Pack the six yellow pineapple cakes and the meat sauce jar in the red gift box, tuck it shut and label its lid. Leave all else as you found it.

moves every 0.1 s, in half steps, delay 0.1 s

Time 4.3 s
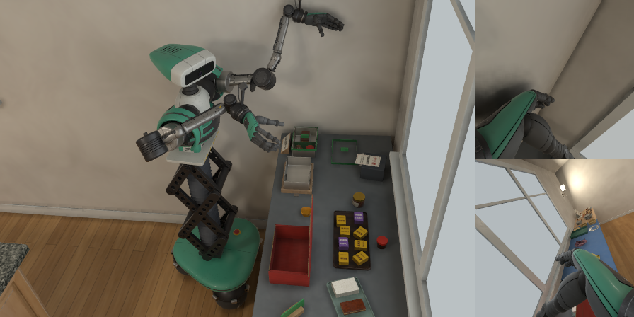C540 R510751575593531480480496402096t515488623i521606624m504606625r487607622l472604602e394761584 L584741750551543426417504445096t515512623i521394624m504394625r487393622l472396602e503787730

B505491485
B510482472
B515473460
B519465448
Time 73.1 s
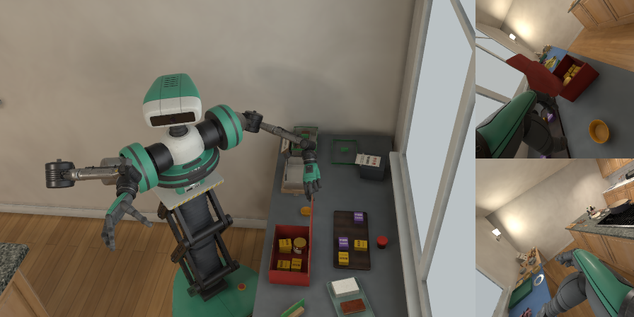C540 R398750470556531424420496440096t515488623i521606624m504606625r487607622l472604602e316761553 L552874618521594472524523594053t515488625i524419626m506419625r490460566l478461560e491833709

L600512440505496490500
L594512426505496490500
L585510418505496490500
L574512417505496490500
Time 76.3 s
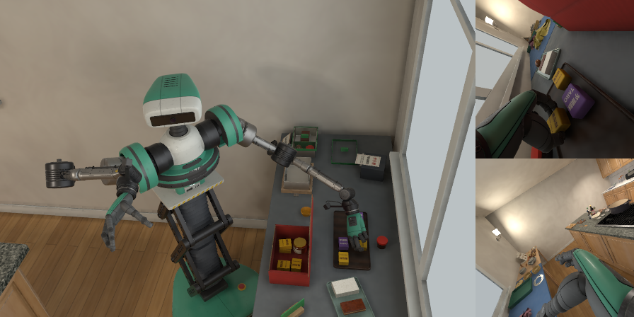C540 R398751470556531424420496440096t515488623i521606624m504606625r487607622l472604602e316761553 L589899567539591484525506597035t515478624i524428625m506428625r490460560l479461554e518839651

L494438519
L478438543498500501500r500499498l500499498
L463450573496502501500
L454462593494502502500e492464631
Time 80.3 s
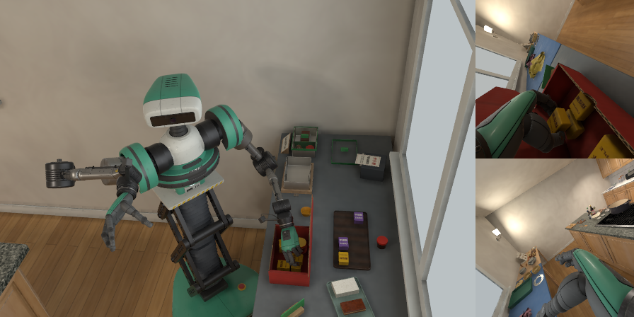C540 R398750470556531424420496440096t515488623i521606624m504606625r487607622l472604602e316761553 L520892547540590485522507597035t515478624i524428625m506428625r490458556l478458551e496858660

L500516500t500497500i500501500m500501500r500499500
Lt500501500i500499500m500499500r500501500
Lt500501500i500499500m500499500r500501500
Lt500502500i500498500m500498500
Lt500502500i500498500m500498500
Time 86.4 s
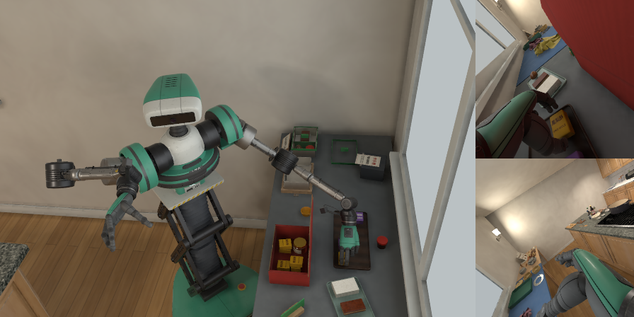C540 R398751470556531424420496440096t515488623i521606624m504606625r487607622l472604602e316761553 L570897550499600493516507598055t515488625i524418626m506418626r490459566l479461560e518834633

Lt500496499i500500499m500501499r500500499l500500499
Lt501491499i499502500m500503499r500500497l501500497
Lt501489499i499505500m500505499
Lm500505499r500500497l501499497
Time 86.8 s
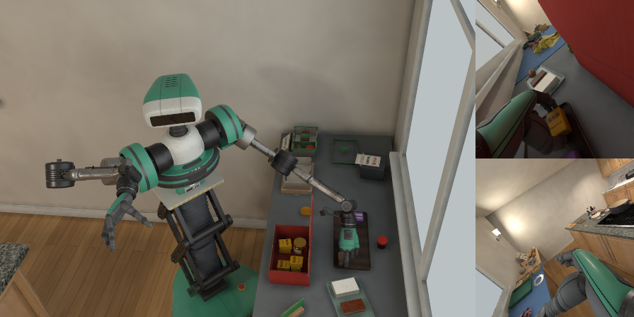C540 R398750470556531424420496440096t515488623i521606624m504606625r487607622l472604602e316761553 L570900550499600493516507598048t515484624i524421625m506421625r490459564l479461558e517834631

Lt500489498i500506499m500507498r500500497l501500497
Li500507499l500500498
L500486500m500507499r500500497l500500498
L500464500t501488499i500505500l500500498
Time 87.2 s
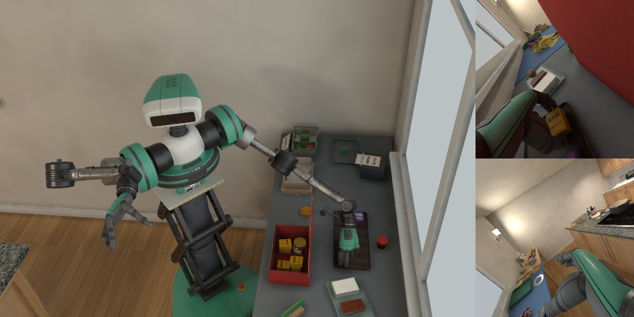C540 R398750470556531424420496440096t515488623i521606624m504606625r487607622l472604602e316761553 L570900550499600493516507598047t515484624i524422625m507422625r491459561l479461555e517834631

L504442511r499499497l500499498
L509432529498500501500
L514434556497500503500
L518442582i499506499r500499498l500499499
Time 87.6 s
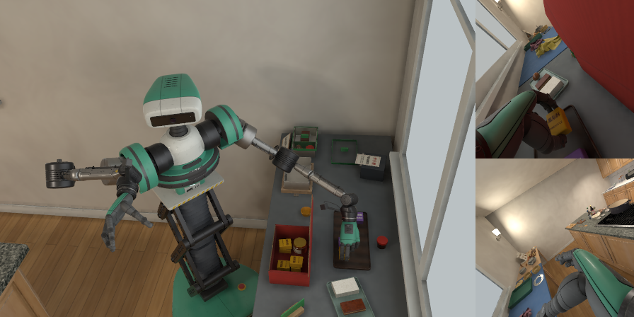C540 R398751470556531424420496440096t515488623i521606624m504606625r487607622l472604602e316761553 L570890553499600493516507598046t515484624i524422625m507422625r490459558l479460552e519834638

L516452602497502503500
L508460611495502504500e507490607
L498468612495502504500e501484613
L488472613495500504500
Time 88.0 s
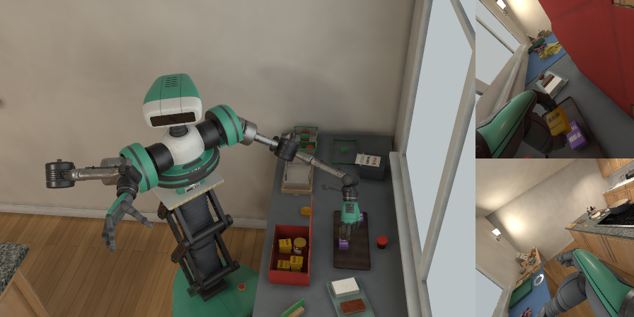C540 R398750470556531424420496440096t515488623i521606624m504606625r487607622l472604602e316761553 L573879574497599490516510598046t515484625i524422625m507422625r490458556l478459551e522833663

L477478612495500504500
L469480611495502504500
L459484606494502502500e457490602
L452486604e440508593
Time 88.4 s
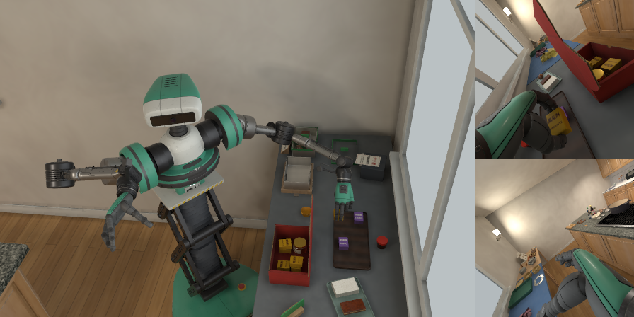C540 R398750470556531424420496440096t515488623i521606624m504606625r487607622l472604602e316761553 L568875596495599486517514598046t515484625i524422625m507422625r490458556l478459551e517828686

L440490599496500501500
L429490592496500501500
L416492580497498499500
L406494560499498496500
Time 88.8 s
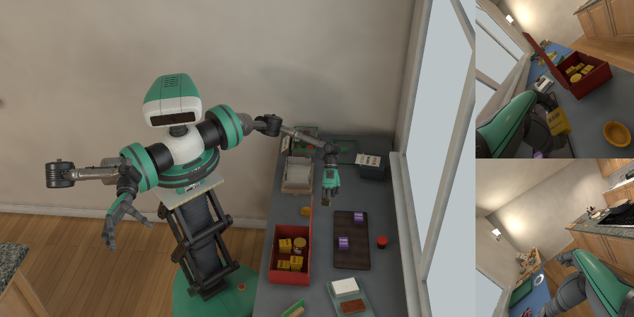C540 R398750470556531424420496440096t515488623i521606624m504606625r487607622l472604602e316761553 L557873612496598483517517597046t515484625i524422625m507422625r490458556l478459551e505832699

L398496529
L396498491501498497500e431508533
L403500454e464500518
L415500426504500499500
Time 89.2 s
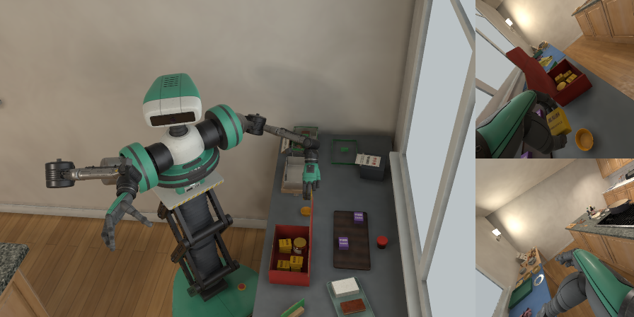C540 R398750470556531424420496440096t515488623i521606624m504606625r487607622l472604602e316761553 L538872619499598483516517597046t515484625i524422625m507422625r490458556l478459551e487836709

L431502409504502499500
L443502401504502499500
L451504394504500501500
L457504392504500501500
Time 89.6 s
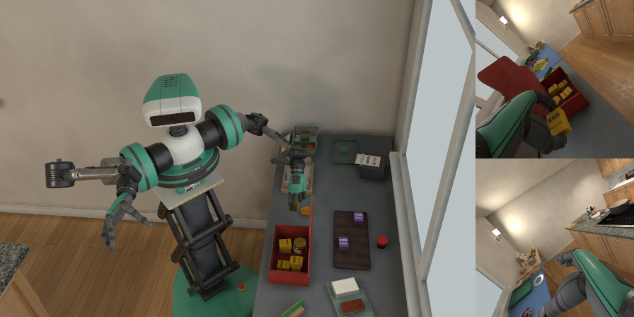C540 R398751470556531424420496440096t515488623i521606624m504606625r487607622l472604602e316761553 L523872602500599486517514598046t515484625i524422625m507422625r490458556l478459551e492835707

L462506390
L466508389503502501500e570514410
L472510387503500501500e548540394
L476512386503500501500e525558383
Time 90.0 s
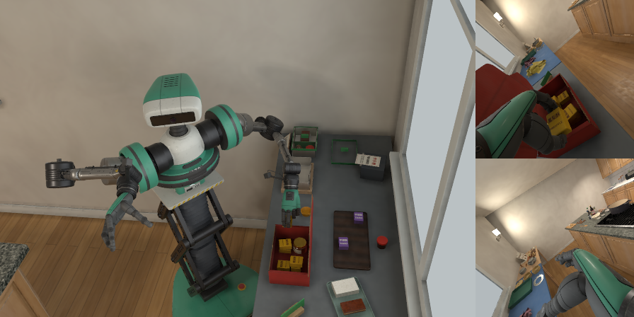C540 R398750470556531423420496440096t515488623i521606624m504606625r487607622l472604602e316761553 L514874581500599489517511598046t515484625i524422625m507422625r490458556l478459551e508834692

L476516386503502501500e507562378
L478520387503502501500
L481524403503502501500
L488530430
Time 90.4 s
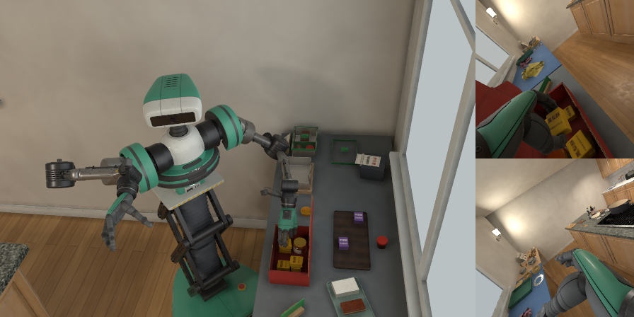C540 R398750470556531423420496440096t515488623i521606624m504606625r487607622l472604602e317761553 L509877559499600492518508598046t515484625i524422625m507422625r490458556l478459551e511845669

L493526460500500500500
L499516484
hold
hold
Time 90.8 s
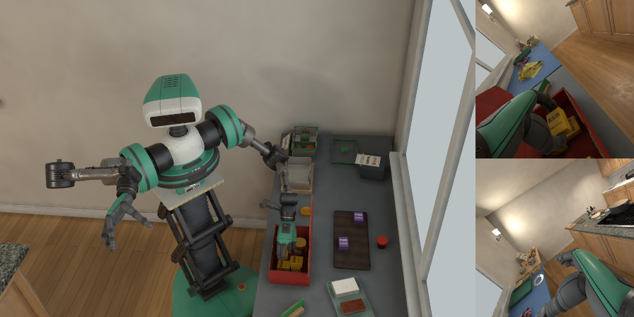C540 R398751470556531424420496440096t515488623i521606624m504606625r487607622l472604602e316761553 L507882549498600493518507598046t515484625i524422625m507422625r490458556l478459551e509849659

hold
L502520499
L502540499
L500550500
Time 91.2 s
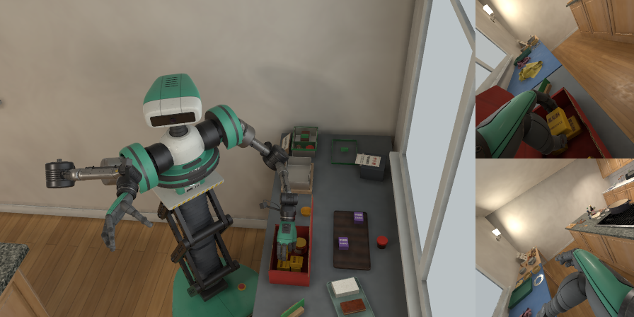C540 R398750470556531424420496440096t515488623i521606624m504606625r487607622l472604602e316761553 L508884549499600493518507598046t515484625i524422625m507422625r490458556l478459551e508850659

L500542500
L500534500
L500528500t500491499i500504500m499504499r500499500l500499500
L500516500t500497500i500501500m500501500l500499500
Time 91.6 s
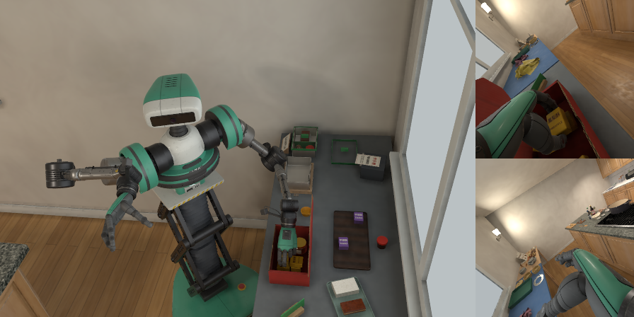C540 R398750470556531424420496440096t515488623i521606624m504606625r487607622l472604602e316761553 L508892549498600493519507598046t515484625i524422625m507422625r490458556l478459551e506851659

L500506500t500501500i500499500m500499500r500501500l500501500
Lt500501500i500499500r500501500l500501500
Lt500501500i500498500m500498500
Lt500502500i500498500m500498500
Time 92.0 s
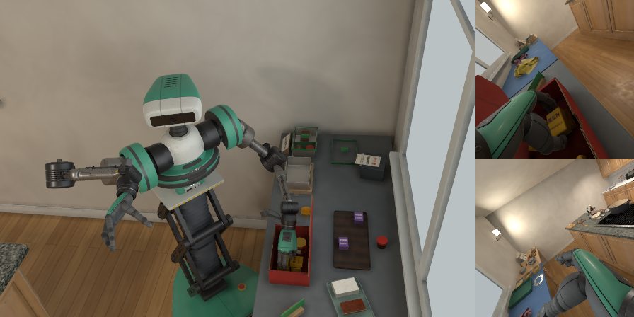C540 R398750470556531424420496440096t515488623i521606624m504606625r487607622l472604602e316761553 L508894549498600493519507598050t515486625i524421625m506421626r490458556l478459551e506852659

Lt500506500i500495500m500495500r500500501l501500501
Lt500505500r500502503l501502503
Lt500503500r500501506l501501505
Lr500501504
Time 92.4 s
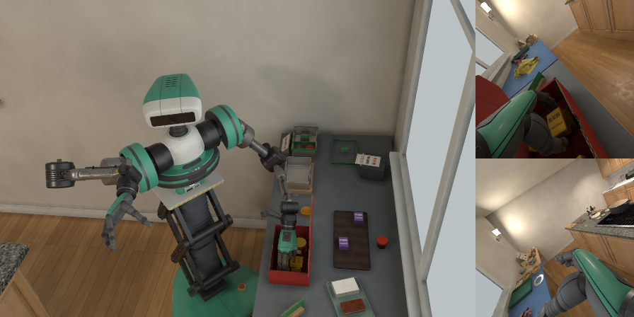C540 R398750470556531424420496440096t515488623i521606624m504606625r487607622l472604602e316761553 L508894549498600493519507598060t515491625i524416625m507416626r490460559l478460553e506852659

Lr500500503l500500502
Lr500500502l500500502
Lr500500502
Lr500500502l500500502
Lr500500502l500500502
Lr500500502
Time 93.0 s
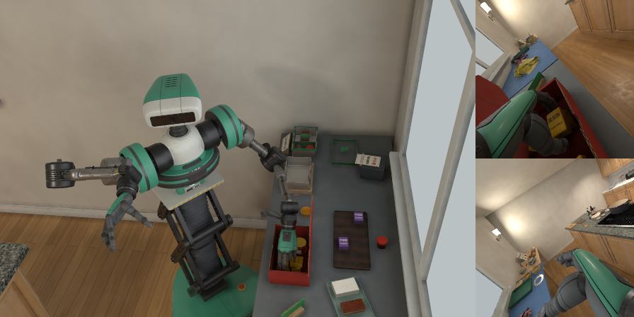C540 R398750470556531424420496440096t515488623i521606624m504606625r487607622l472604602e316761553 L508894549499600493519507598060t515491625i524416625m507416626r490460564l478461558e506852659

L500488500l501500501
L500466500
L500444500
L498430501
L490422514
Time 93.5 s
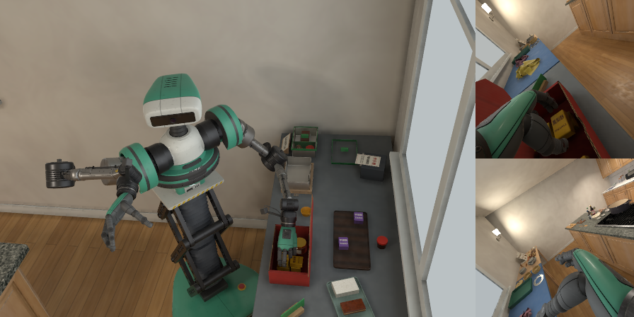C540 R398750470556531424420496440096t515488623i521606624m504606625r487607622l472604602e316761553 L508886549499600493518508598060t515491625i524416625m507416626r490460566l479461559e509850659

L478420535
L472426543
L474442538
L484462522
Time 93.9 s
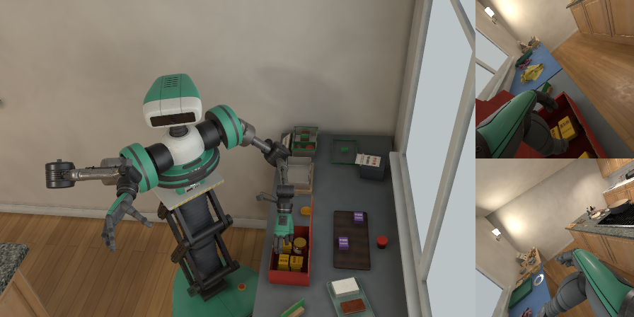C540 R398750470556531424420496440096t515488623i521606624m504606625r487607622l472604602e316761553 L504871555499600492518508598060t515491625i524416625m507416626r490460566l479461559e512846664

L494482508
hold
hold
hold
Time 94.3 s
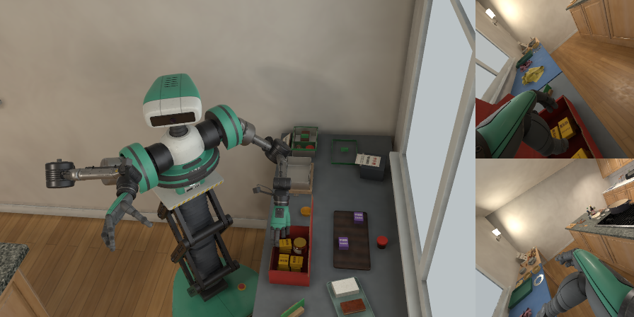C540 R398751470556531424420496440096t515488623i521606624m504606625r487607622l472604602e316761553 L502868557499600493518507598060t515491625i524416625m507416626r490460566l479461559e512845665

hold
L498500501 B500497506
B501492516
B502487529
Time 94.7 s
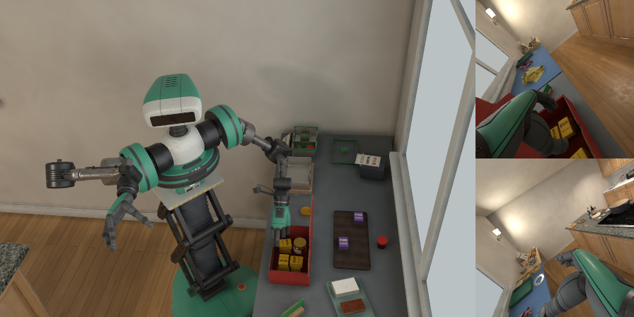C540 R400750469558531425422496438096t515488623i521606624m504606625r487607622l472604602e317761551 L503868558499600493517508598060t515491625i524416625m507416626r490460566l479461559e511845666

B503482540
B504476550
B505471560
B506468569
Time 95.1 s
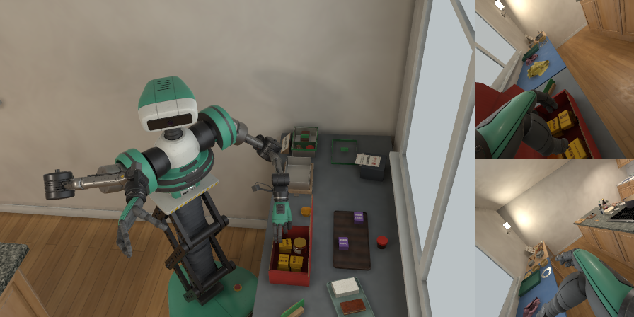C540 R412750464566531431429496430096t515488623i521606624m504606625r487607622l472604602e320761538 L504868563499600492506508600060t515491625i524416625m507416626r490460566l479461559e502845670

B507466576
B507464580
B507462583
B508461585
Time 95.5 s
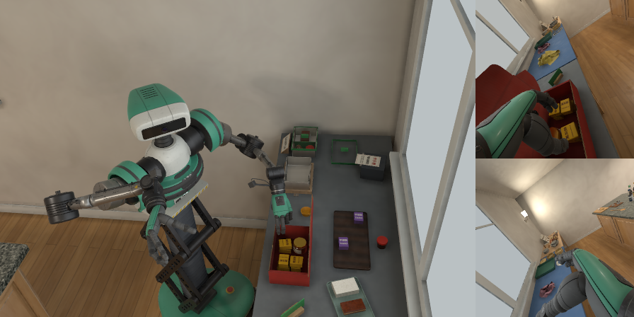C540 R441750457580531449448496415096t515488623i521606624m504606625r487607622l472604602e334761504 L506868576501600493482507598060t515491625i524416625m507416626r490460566l479461559e476845679

B508461584
B508463582
B507465577
B506468572
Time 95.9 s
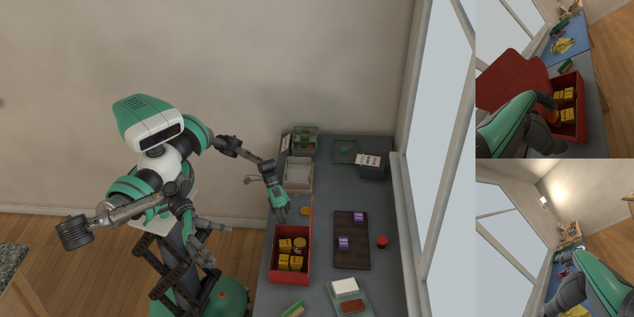C540 R465751455589531467466496406096t515488623i521606624m504606625r487607622l472604602e349761484 L505868586503600493462507592060t515491625i524416625m507416626r490460566l479461559e458845681

B505471564
B504475555
B503479544
B502485533
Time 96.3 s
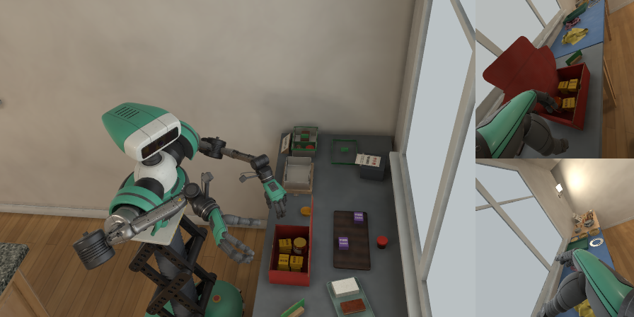C540 R487751460594531484484496401096t515488623i521606624m504606625r487607622l472604602e371761464 L502868595504600494446507584060t515491625i524416625m506416626r490460566l479461559e435845680

B502490521
B501496510
hold
hold
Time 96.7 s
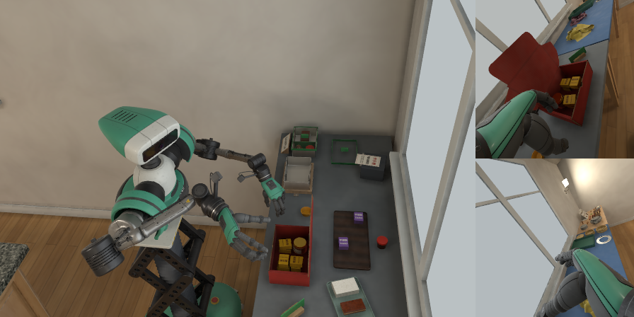C540 R492751461594531487488496401096t515488623i521606624m504606625r487607622l472604602e376761461 L502868597504600494442507581060t515491625i524416625m507416626r490460566l479461559e431845679

hold
hold
hold
hold
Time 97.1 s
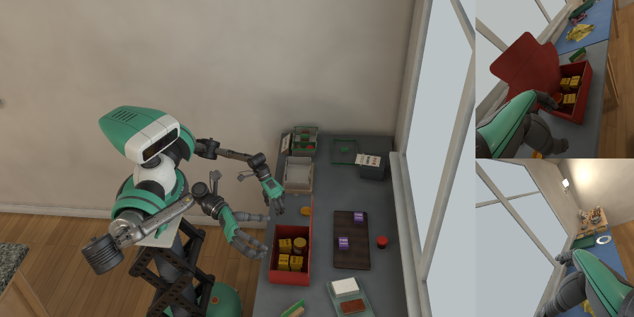C540 R492750461594531487488496401096t515488623i521606624m504606625r487607622l472604602e375761461 L502868597504600494442507581060t515491625i524416625m507416626r490460566l479461559e431845679

hold
hold
hold
hold
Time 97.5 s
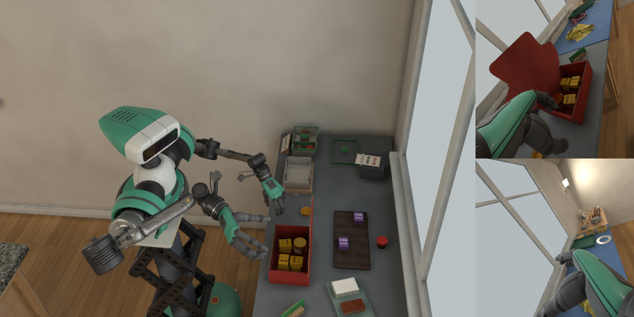C540 R492750462594531487488496401096t515488623i521606624m504606625r487607622l472604602e375761461 L502868597504600494442507581060t515491625i524416625m507416626r490460566l479461559e431845679

hold
Ri501500500r500492501l500499501
Ri502500500m501500500r500462496l502480507
Ri502500500m502500500r502437471l505448498
Rm502500500r502448450l507438471
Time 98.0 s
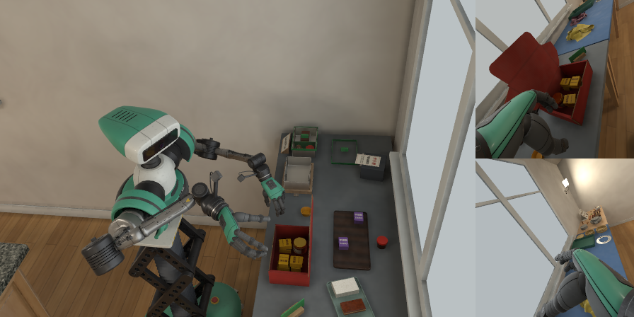C540 R492751461594531487488496401096t515488623i523605624m505606625r487579621l473591608e375761461 L502868597504600494442507581060t515491625i524416625m506416626r490460566l479461559e431845679

Rr502475452l505460452
Rr501496474l502488464
Rl500501483
hold
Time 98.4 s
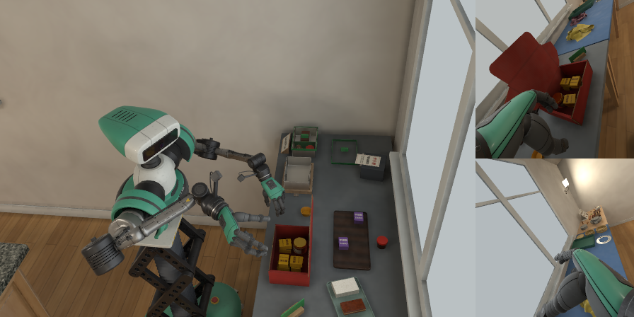C540 R492750461594531487488496401096t515488623i523606624m506606625r490540568l478539563e375761461 L502868597504600494442507581060t515491625i524416625m507416626r490460566l479461559e431845679

R500500500r500500499
R499504498501500502500l500500499
R500510494500498506500
R501518489500494513500
R499528485500492519500
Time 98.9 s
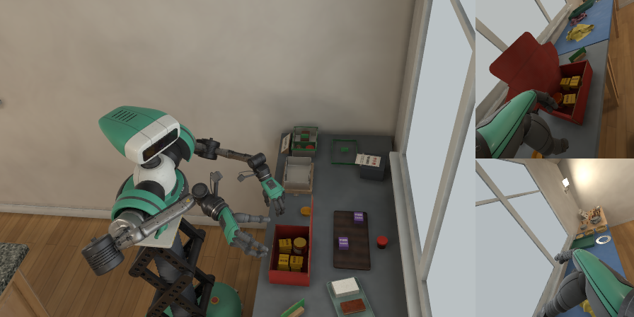C540 R492752461593534488489496401096t515488623i523606624m506606625r490540567l478539560e375762460 L502868597504600494442507581060t515491625i524416625m507416626r490460566l479461559e431845679

R499536484501490523500
R501544483502486527500
R501550483502482531500
R499558484500478534500
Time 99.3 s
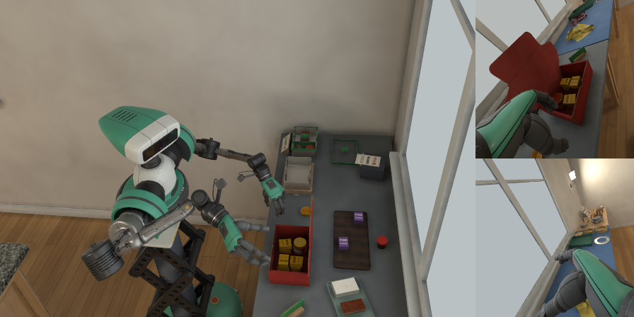C540 R492759458588547495496495400096t515488623i523606624m506606625r490540567l478539560e375765459 L502868597504600494442507581060t515491625i524416625m507416626r490460566l479461559e431845679

R498564486501472535500
R499568490503466535500
R499570496502460533500
R498572501502454531500
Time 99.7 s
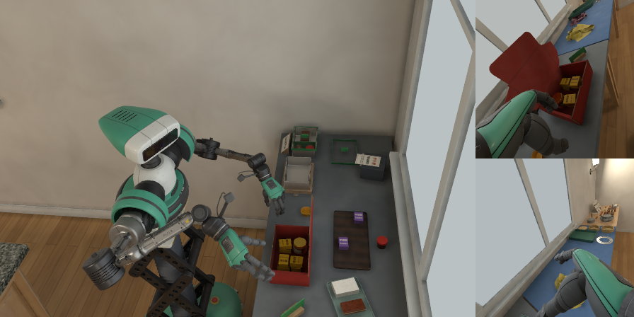C540 R491772456574566511516498401096t515488623i523606624m506606625r490540567l478539560e374773456 L502868597504600494442507581060t515491625i524416625m507416626r490460566l479461559e431845679

R498572507500446527500
R498568513500442521500
R498566520499438515500
R499562523499436509500
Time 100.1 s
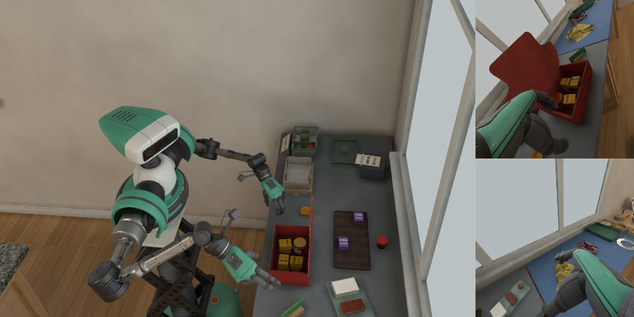C540 R490788459549579537554505416096t515488623i523606624m506606625r490540567l478539560e375788453 L502868597504600494442507581060t515491625i524416625m506416626r490460566l479461559e431845679

R500558527499434503500
R502552531498432494500e512560498
R504544532497434484500e517564501
R507540534497436478500
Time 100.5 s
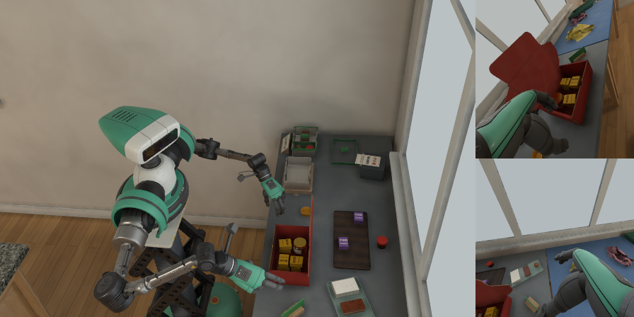C540 R489800465528579554586504449096t515488623i523606624m506606625r490540567l478539560e378800452 L502868597504600494442507581060t515491625i524416625m507416626r490460566l479461559e431846679

R509534533497440472500
R510530532496446468500e520560508
R512526530497452463500e520554510
R513522527497458459500e518548511
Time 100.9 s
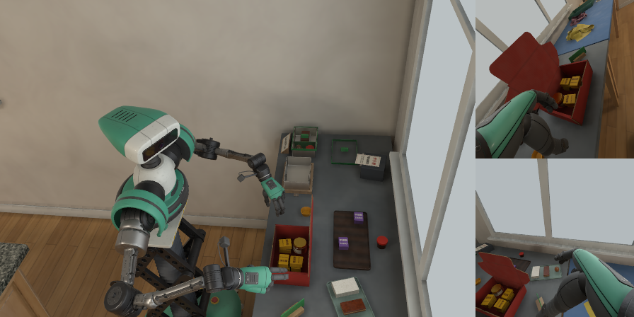C540 R490806472520576562598485487096t515488623i523606624m506606625r490540567l478539560e382812454 L502868597504600494442507581060t515491625i524416625m507416626r490460566l479461559e431845679

R517518526497462459500e519550515
R516516524497468459500e521544514
R518510524497474459500e519540515
R517510520498480463500e517536513
